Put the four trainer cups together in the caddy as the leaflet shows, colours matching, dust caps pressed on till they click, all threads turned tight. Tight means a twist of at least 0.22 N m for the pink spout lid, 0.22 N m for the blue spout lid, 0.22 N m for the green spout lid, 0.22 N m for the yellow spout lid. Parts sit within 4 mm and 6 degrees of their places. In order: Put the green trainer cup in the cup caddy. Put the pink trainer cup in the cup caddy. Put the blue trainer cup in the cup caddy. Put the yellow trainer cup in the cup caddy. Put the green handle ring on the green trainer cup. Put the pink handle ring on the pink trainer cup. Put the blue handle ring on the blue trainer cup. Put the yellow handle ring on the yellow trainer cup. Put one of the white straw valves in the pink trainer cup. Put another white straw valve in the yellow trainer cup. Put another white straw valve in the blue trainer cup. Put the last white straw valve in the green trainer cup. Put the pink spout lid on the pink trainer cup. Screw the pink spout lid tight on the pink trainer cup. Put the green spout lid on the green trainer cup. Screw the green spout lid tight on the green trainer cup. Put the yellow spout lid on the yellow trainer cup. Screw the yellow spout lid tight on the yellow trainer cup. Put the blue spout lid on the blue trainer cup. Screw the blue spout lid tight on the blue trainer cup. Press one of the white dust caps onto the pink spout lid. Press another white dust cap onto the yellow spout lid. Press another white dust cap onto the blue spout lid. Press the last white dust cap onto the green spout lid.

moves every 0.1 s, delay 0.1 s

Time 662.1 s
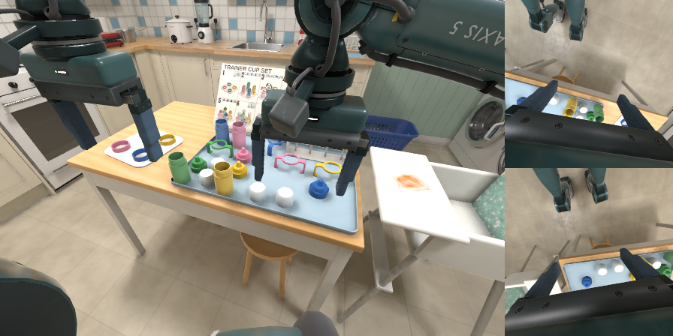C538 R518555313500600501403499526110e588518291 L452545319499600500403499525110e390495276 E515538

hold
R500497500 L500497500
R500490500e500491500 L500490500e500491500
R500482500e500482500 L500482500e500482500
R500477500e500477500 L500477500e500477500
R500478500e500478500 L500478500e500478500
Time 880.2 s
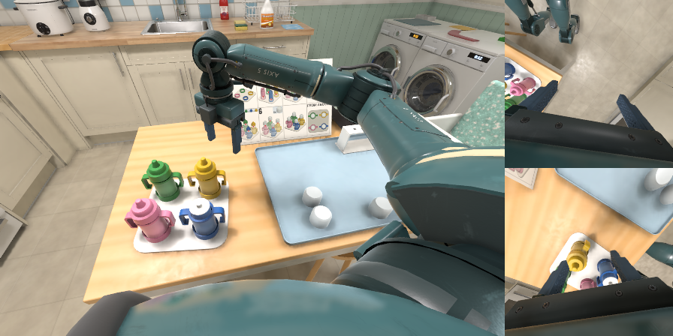C545 R485586361499600500580501440077e554548346 L394545236500600500415500447110e390516166 E468545

R565506504499496499500
R564508504500496499500
R564510504500495500500
R563509504499495500500
R564509504499495500500
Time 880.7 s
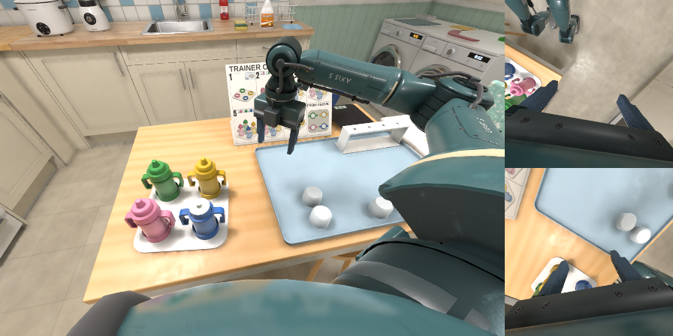C545 R519590363500600500585501447077e585547336 L394544236500600500415500447110e390516166 E468545

R564509504500495500500
R563509505500495500500
R563509505500494500500
R562509504500494500500
R565509504500495499500
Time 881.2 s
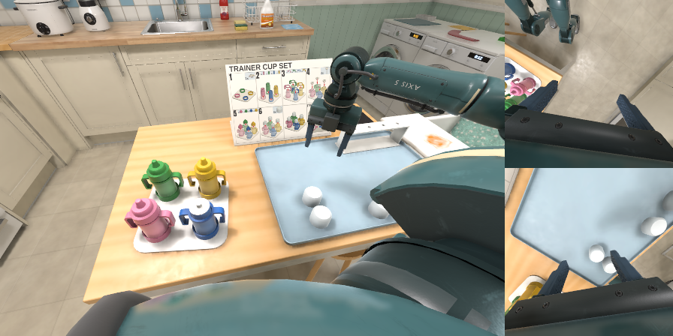C545 R557595366499600500590500457077e611541313 L394545236500600500415500447110e390516166 E468545

R564508505500495500500
R564508505500495500500
R564509505500495500500
R563509504501495500500
R564509505501495499500e506496485
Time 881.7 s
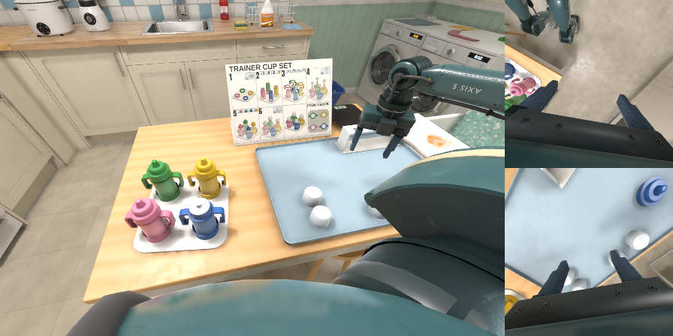C545 R587599368499600499593500464077e617535301 L394545236500600500415500447110e390516166 E468545

R564508505500496499500e504499489
R564509505500496500500e502500494
R563512504501496500500e500500501
R560515504501497499500e499505506
R549522504500498499500
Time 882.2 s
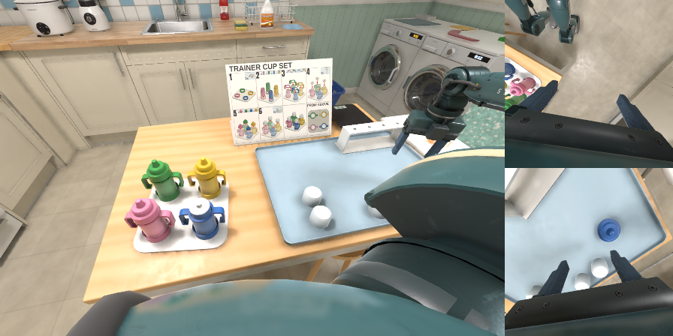C545 R622605370499600500596501472077e619534296 L394544236500600500415500447110e390516166 E468545

R534526504
R518525502
R505518501
R500510500
R499504500
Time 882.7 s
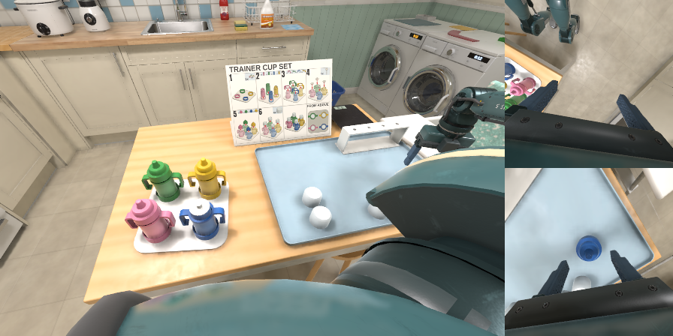C545 R634617371500600499596500473077e617538302 L394545236500600500415500447110e390516166 E468545

hold
hold
hold
R500507499e500505499
R500515499e499507501
R500527499
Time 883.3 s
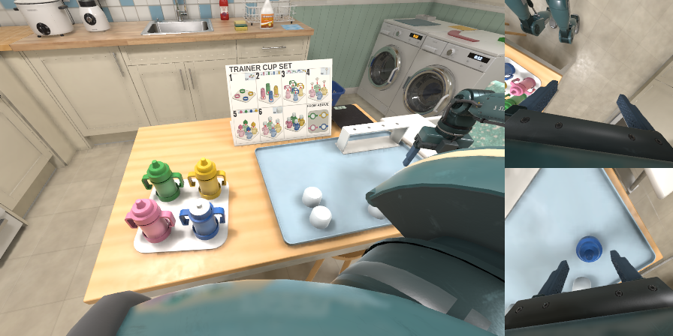C545 R634618371500600500596500473077e617539302 L394544236500600500415500447110e390515166 E468545

R500534500
R500530500
R500520500
R500510499
hold
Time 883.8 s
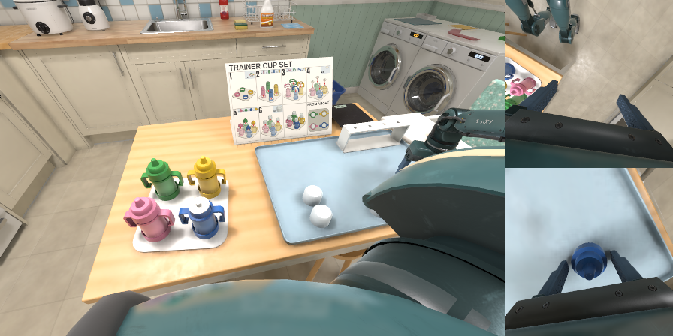C545 R634631371500600500596500473077e614541308 L394543236500600500415500447110e390515166 E468545

R500501500
hold
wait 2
R500500500500500499460
R500500500500500500460
R500500500500500500460
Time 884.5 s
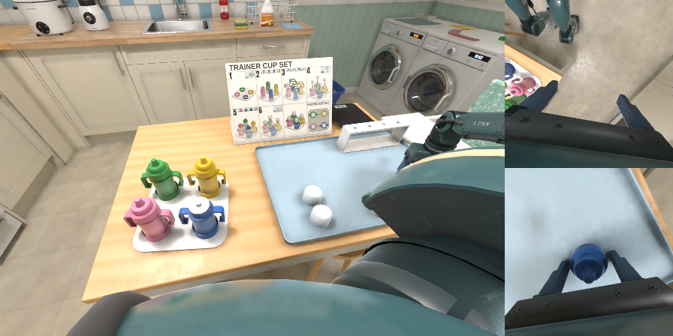C545 R634632371500600500596500473071e614541308 L394543236500600500415500447110e390515166 E468545

R500500500500500500460
R500500500500500500490
R500500500500500500490
R500496500500500500490
R499488500
R494476499500499500500
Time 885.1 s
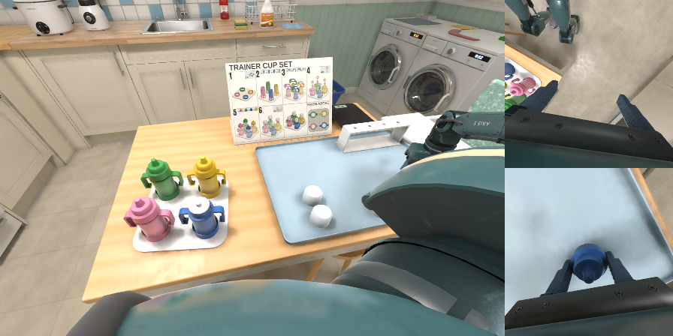C545 R634631371500600500596500473060e614541307 L394543236500600500415500447110e390515166 E468545

R487464497500497500500
R473459493500490501500
R458461489500480501500e511490472
R447467486500470501500
R440475484499462501500
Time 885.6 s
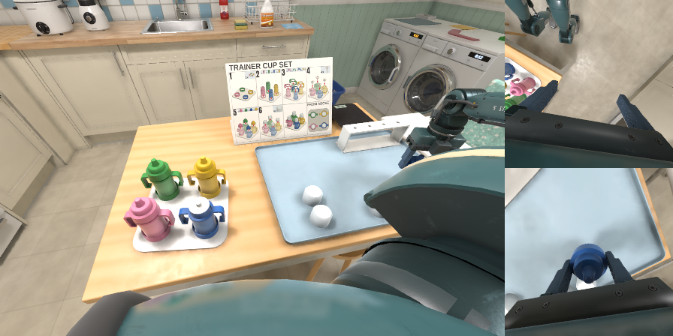C545 R623613368500600500599500488060e619535296 L394544236499600500415499447110e390515166 E468545

R438483483499455500500
R436487483499450501500
R437490483499447501500
R441492484499447501500e498506508
R443493485499446501500
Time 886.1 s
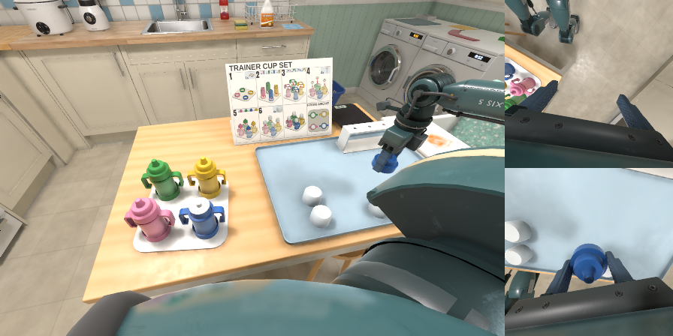C545 R591604360501600501576499565060e621533292 L394544236499600500415499447110e390515166 E468545

R446493486499446502500
R448493486499447501500
R448493486500447501500
R449493487500447501500
R450493487500446501500
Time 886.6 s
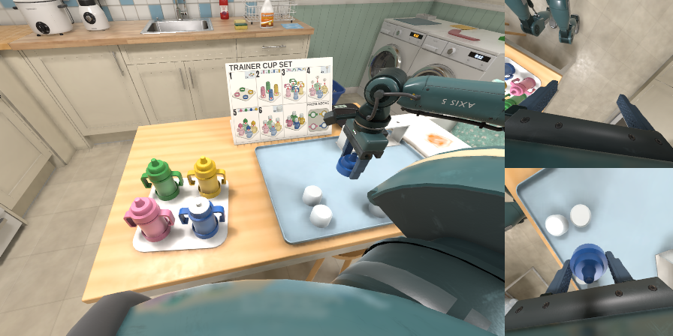C545 R560599351500600500478500597060e616537304 L394543236499600500415499447110e391515166 E468545

R450493487499446501500
R451494487499448501500
R450493487500447501500
R449493487500446500500e468512539
R448493486500447500500
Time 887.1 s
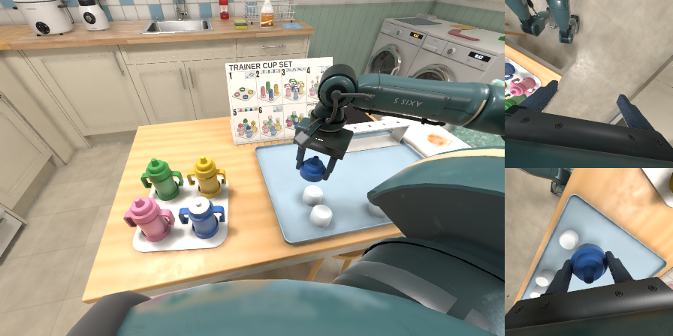C545 R533595344500600500406500535060e602545323 L394543236499600500415499447110e390515166 E468545

R447492486500447501500
R446493486500447501500
R444492486500447501500
R440492485500448500500e437502530
R439491484500451500500
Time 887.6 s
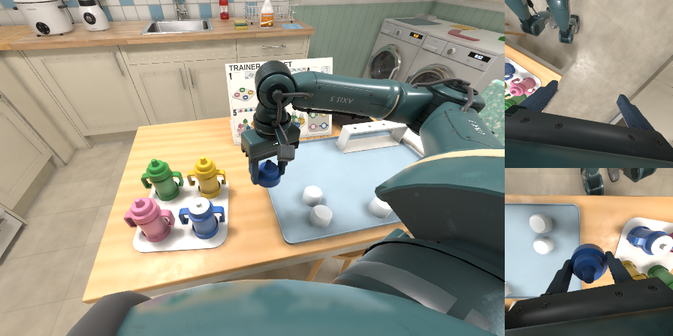C545 R506592337500600500414500448060e581550339 L394544236499600500415499447110e390515166 E468545

R437492484500454501500
R437495483500458501500
R442502484500467501500e439492504
R454511488500480501500e456493500
R470518493500490501500e472501498
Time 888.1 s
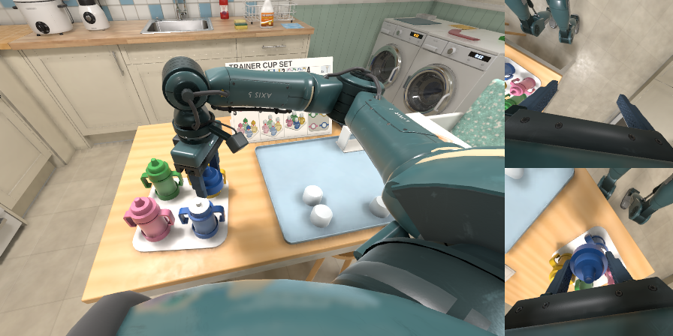C545 R471590328501600500481500402060e541547346 L394544236499600500415499447110e391515166 E468545

R488519497e491506499
R497515500e498507499
hold
R500502500
hold
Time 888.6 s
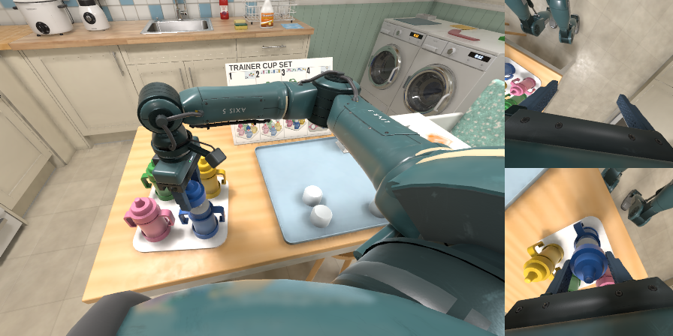C545 R466596327500600500486500401060e538549346 L394544236499600500415499447110e390515166 E468545

hold
hold
R503505500500492500500
R506512500500485500500
R506517500500485500500
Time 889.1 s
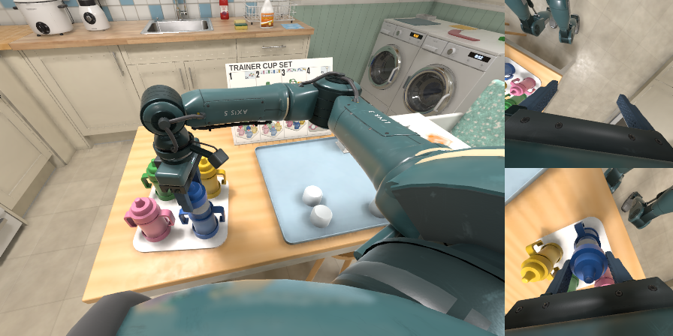C545 R467598326500600500494500400060e539550346 L394544236500600500415500447110e390515166 E468545

R504518500500489500500
R502516500500494500500
R501512500
R500510500
R500509500
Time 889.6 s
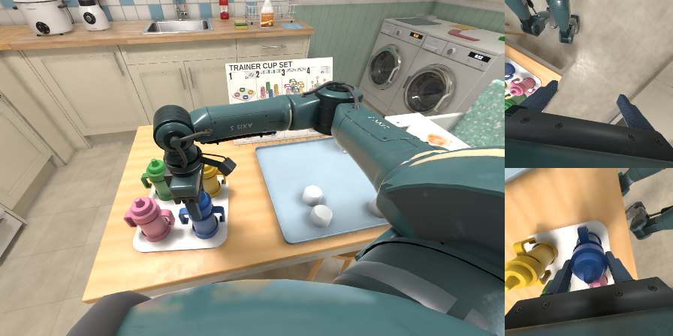C545 R468606327500600500507500400060e541554346 L394544236500600500415500447110e390515166 E468545

R500505499
hold
hold
R500504500499517500500
R500504500500535500500
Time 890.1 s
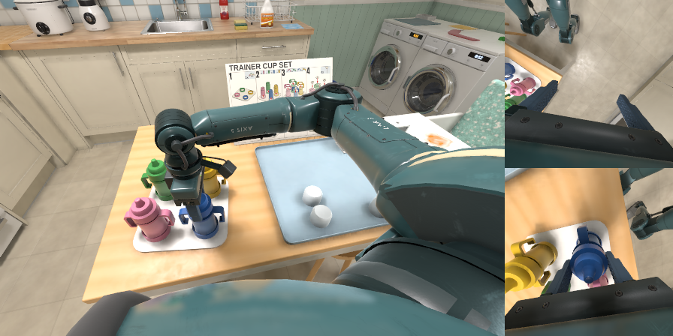C545 R468607327500600500498500400060e541555346 L394544236499600500415500447110e390515166 E468545

R500504500500549499500
R500504499500556499500
R500504499500559500500
R500504500500559500500
R500504500500560500500
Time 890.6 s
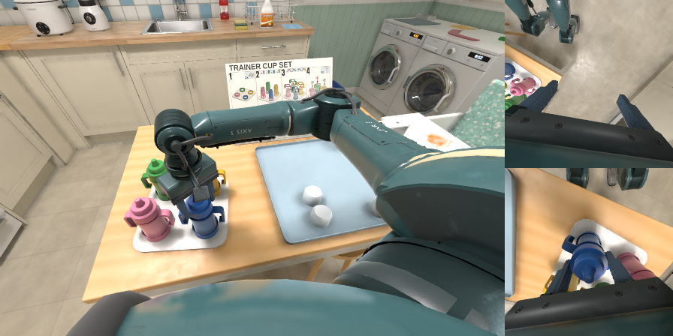C545 R468607327500600500415500447060e541557345 L394544236499600500415500447110e390515166 E468545

R500504500500559500500
R500504500500560500500
R500504500500561499500
R500504500500560499500
R500504500500560500500
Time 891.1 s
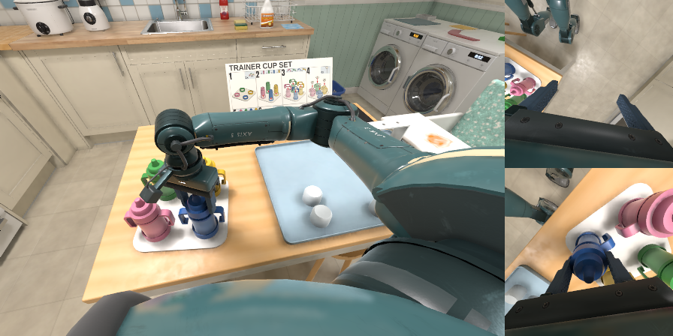C545 R468607327500600500408500540060e541560345 L394544236499600500415500447110e390515166 E468545

R500504500500561500500
R500504500500560500500
R500504500500560500500
R500504500500560500500
R500504500500560499500
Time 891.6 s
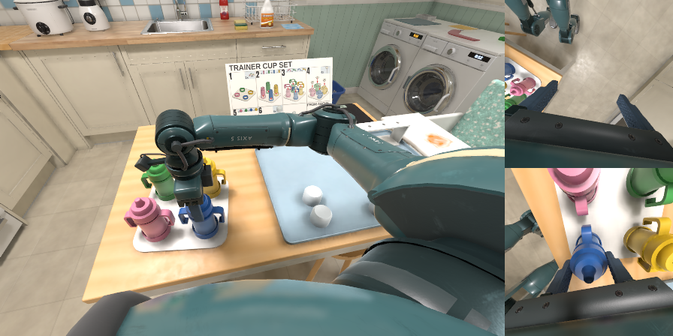C545 R468607327499600500493500600060e541564343 L394544236499600500415500447110e390515166 E468545

R500504500500561499500e500501500
R500504500500560500500e501498501
R500504500500560500500e500504499
R500504500500559499500e500503499
R500504500500560499500e500499500
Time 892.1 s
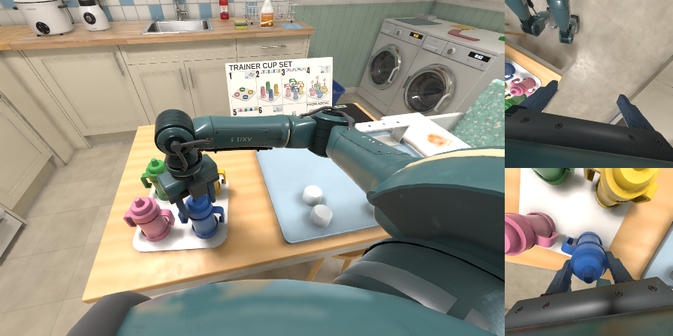C545 R468607327500600500590500543060e540566343 L394543236499600500415500447110e390515166 E468545

R500504500500561500500e501502499
R500504500500560500500e501505499
R500504500500560500500e501499501
R500504500500557499500e500500500
R500502500500535500500e500502499
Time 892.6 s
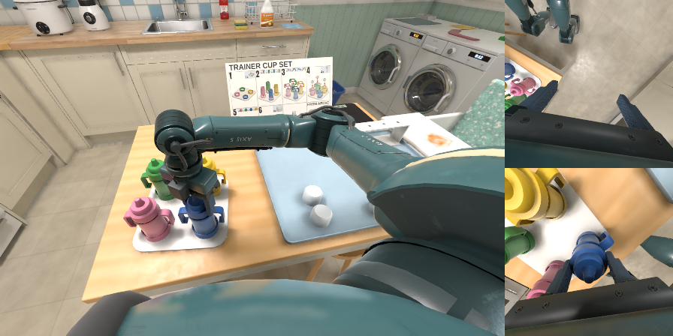C545 R468607327500600501585501448060e540565343 L394543236499600500415500447110e390515166 E468545

R500501500500513500500
hold
hold
R500501500499501500510
R500501500499501500509
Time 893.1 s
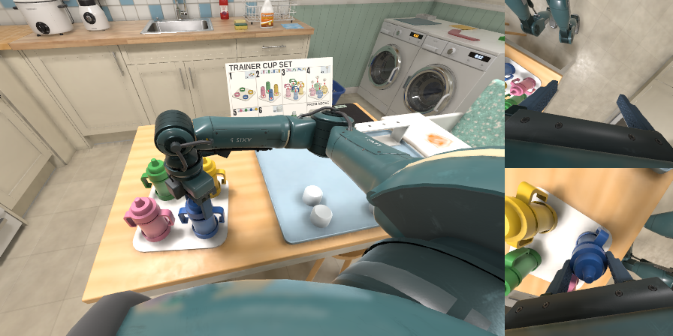C545 R468608327500600500573500432060e540566343 L394543236500600500415500447110e390515166 E468545

hold
hold
R500500500500497500500
R500499500500484500500
R500498500500469500500
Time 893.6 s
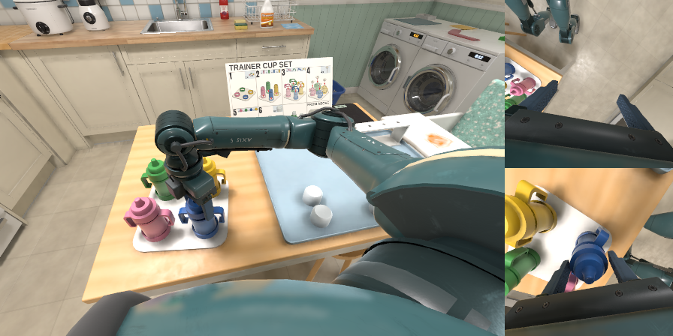C545 R468608326500600500575500434069e540566343 L394543236500600500415500447110e391515166 E468545

R500498500500457500500
R500499501500450500500
R500500501500446501500
R501501500500446501500
R501500500500445500500
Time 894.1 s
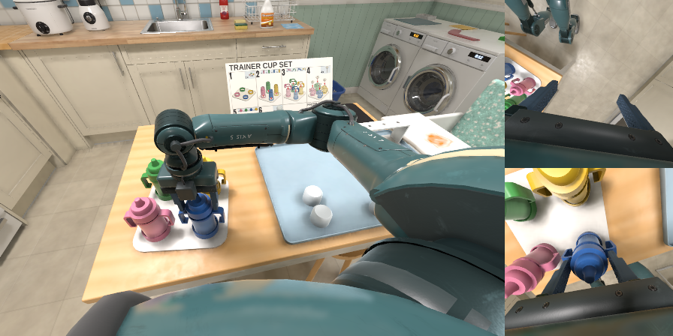C545 R468607327500600500599500515069e541563344 L394543236500600500415500447110e391515166 E468545

R500500500499446500500
R499500500499446500500
R500500500500446500500
R500500500500445501500
R500500500499446501500
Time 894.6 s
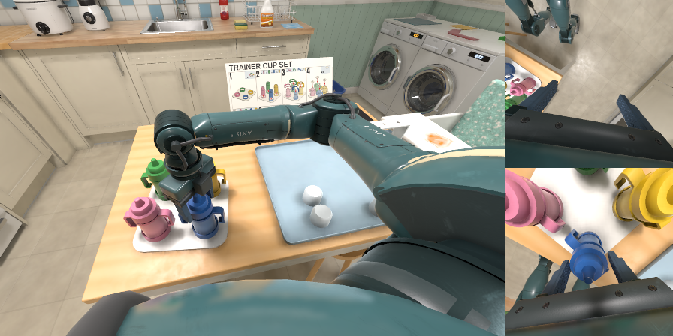C545 R468607327500600500531500595069e541559345 L394543236500600500415500447110e391515166 E468545

R500500500499445500500
R500500500500446500500
R500500500500446501500
R500500500499446501500
R500500500499446500500
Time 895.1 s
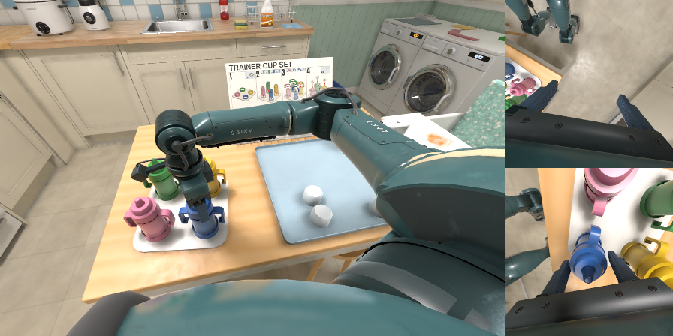C545 R468607327500600500444500583069e541556345 L394543236500600500415500447110e391515166 E468545

R500500500500446500500
R500500500500445500500e501491502
R500500500500449500500
R500499500499467500500
hold
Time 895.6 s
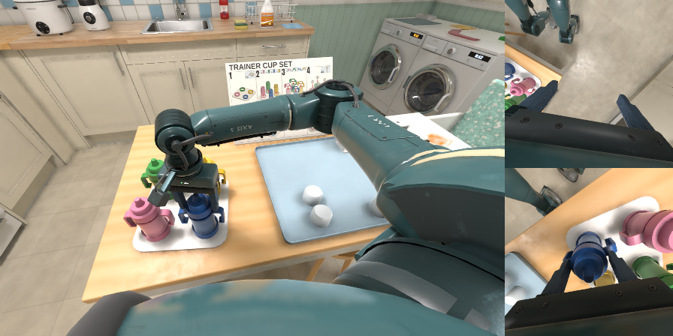C545 R468607327500600500400500503069e541553346 L394543236500600500415500447110e391515166 E468545

hold
hold
R500501500500500500460
R500501500500500500460
R500500500500500500460
R500500500500500500460
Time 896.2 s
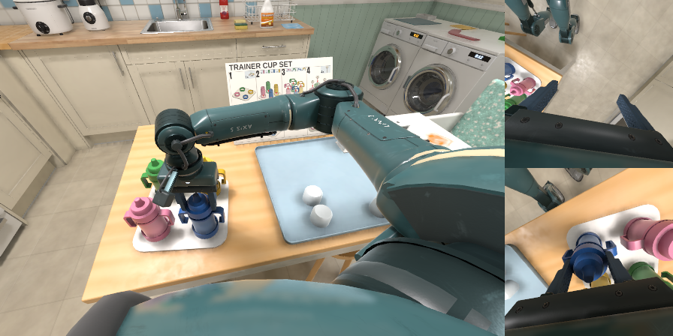C545 R468607327500600500400500499059e541553346 L394543236500600500415500447110e391515166 E468545

R500500500500500500490
R500500500500500500490
R500501500501509500490
R500503500501524500500
R500504500500538500500
R500504500500548500500
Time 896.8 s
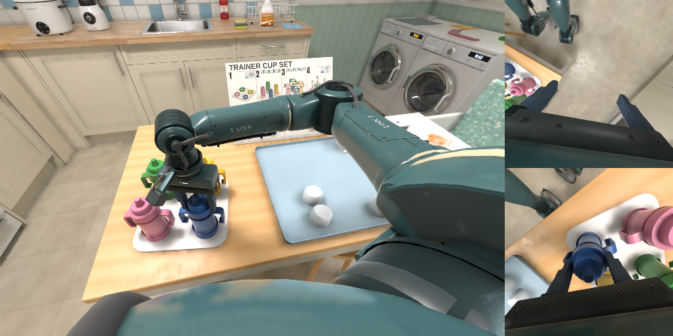C545 R468607327500600500404500529059e541554346 L394543236499600500415500447110e390515166 E468545

R500504500501553500500
R500504500501555500500
R500504500501555500500
R500504500501556499500
R500504500501555499500
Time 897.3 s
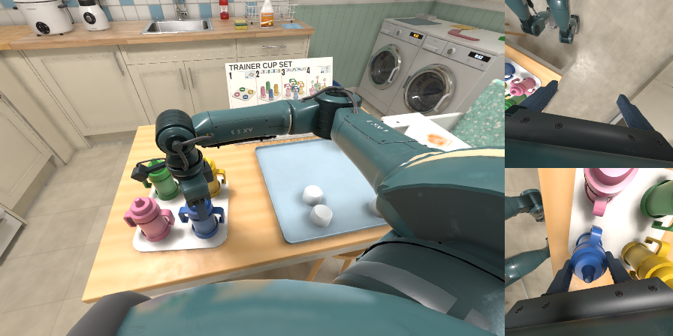C545 R468607327499600500462500593059e541556345 L394543236500600500415500447110e390515166 E468545

R500504500500555499500
R501504500500555499500
R501504500501555499500
R501504500501555499500
R501504500500556499500
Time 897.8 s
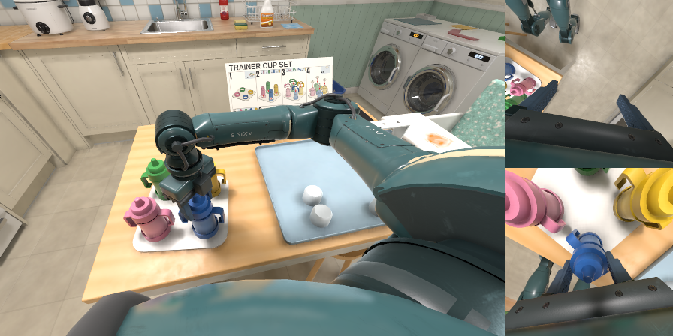C545 R468608327499600500558500581059e541559345 L394543236500600500415500447110e390515166 E468545

R501504500500556499500
R501504500500555499500
R501504500500555499500
R501504500499556499500
R500504500499556499500
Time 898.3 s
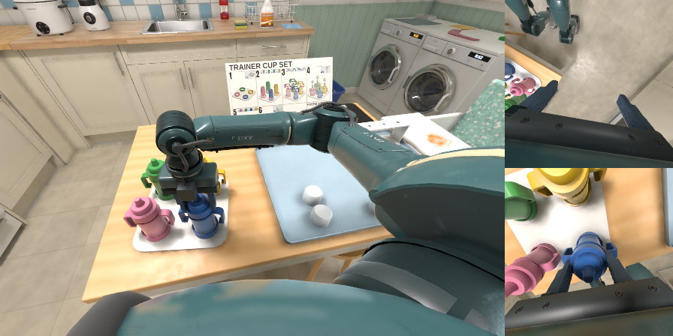C545 R468608327499600501600501494059e541563344 L394543236500600500415500447110e390515166 E468545

R500504499499555499500
R501503499499543499500
R501502499499522499500
R500501499
hold
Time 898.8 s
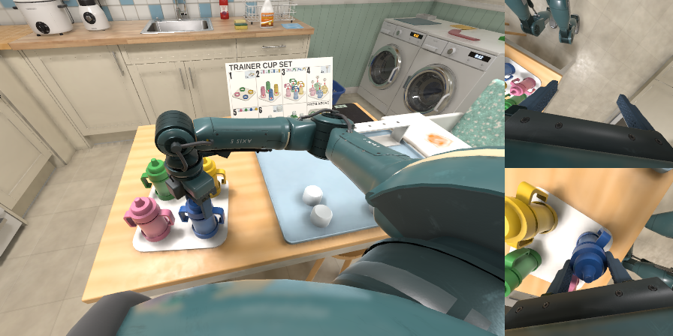C545 R468608327500600501573501431059e540567342 L394543236500600500415500447110e391515166 E468545

hold
R501501499499500500510
hold
hold
hold
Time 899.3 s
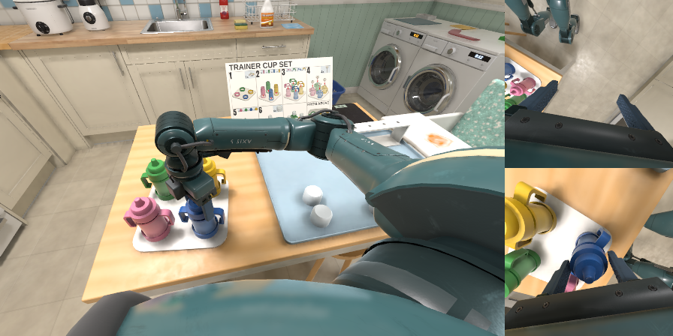C545 R468608326500600500573500431069e540567342 L394543236500600500415500447110e391515166 E468545

R500498500500497500500
R500490500500483500500
R500483500500467500500e499476507
R500487501500454500500e499473507
R500495501500446500500e502482505
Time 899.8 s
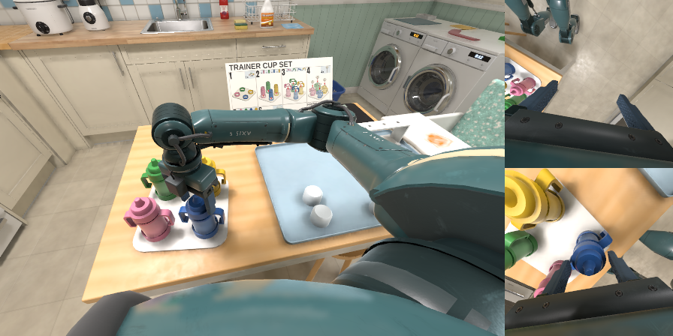C545 R468604327500600500591500459069e540563344 L394543236500600500415499447110e391515166 E468545

R500500500499443500500
R500500500499441500500
R500500500499442501500
R501500500500442501500
R501500500500442501500
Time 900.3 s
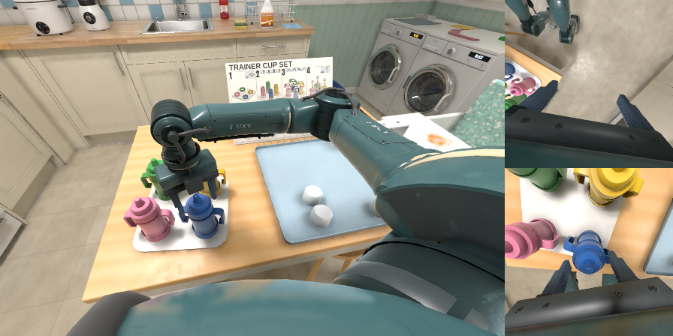C545 R468603327500600500580500560069e540557345 L394543236500600500415500447110e391515166 E468545

R500500500500442500500
R499500500499441500500
R499500500499441500500
R500500500500442501500
R500500500500441501500
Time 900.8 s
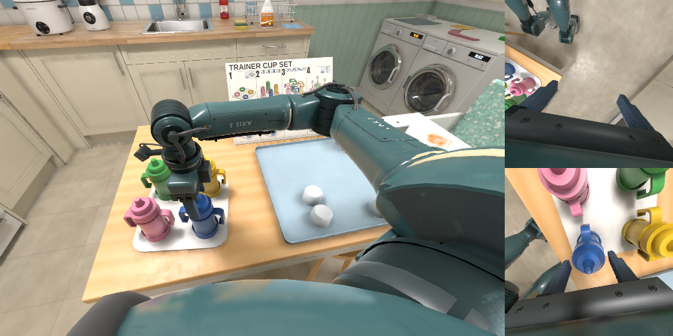C545 R468603327500600500485500599069e540554346 L394543236500600500415500447110e391515166 E468545

R500500500499442500500
R500500500499442500500
R500500500500442500500
R500500500500445501500
R500500500500465500500
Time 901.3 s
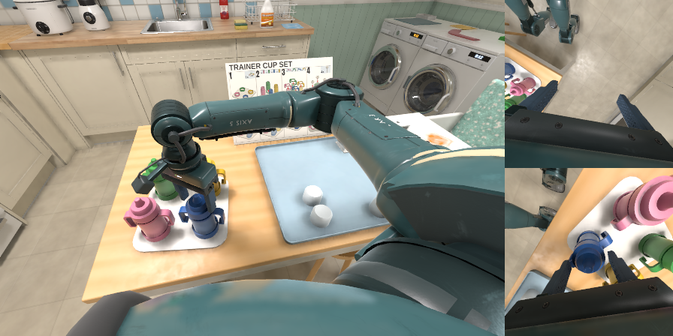C545 R468603327500600500406500534069e541552346 L394543236500600500415500447110e391515166 E468545

R501500500500488500500
R500500500500498500500
hold
R500500500500500500460
R500500500500500500460
